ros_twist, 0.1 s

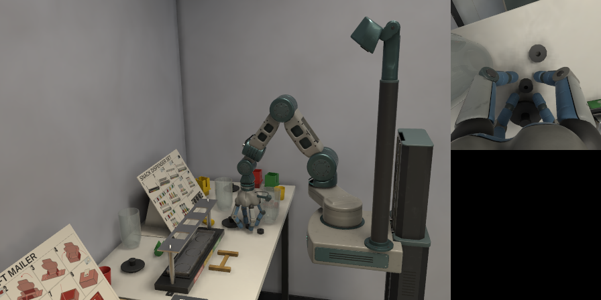R 450 -153 24, 0 0 -100, 86 52 0, 48, tips 0 -33 157, 34 0 158, 0 34 158, -34 0 158. Base. Camera 28 1516 851, 28 -92 -28, -96 -28 -4

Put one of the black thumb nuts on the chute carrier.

twist: {linear: {x: -0.001, y: 0.000, z: -0.011}, angular: {x: 0.00, y: 0.00, z: 0.00}}
gripper: {position: 0.048}
thumb: {thumb_x: 0.000, thumb_y: 0.000, thumb_z: 0.000}
index: {index_x: 0.000, index_y: 0.000, index_z: 0.000}
middle: {middle_x: 0.000, middle_y: 0.000, middle_z: 0.000}
ring: {ring_x: 0.000, ring_y: 0.000, ring_z: 0.000}
cmd_vel: {linear: {x: 0.000, y: 0.000}, angular: {z: 0.00}}
